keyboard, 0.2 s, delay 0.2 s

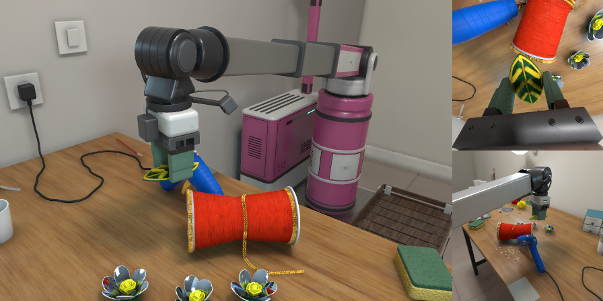R -84 276 554, 1 100 1, 57 0 -82, 49. Camera 437, 1 41 91, 100 -2 0

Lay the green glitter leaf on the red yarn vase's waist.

> d34 f8 w2 e8 x1
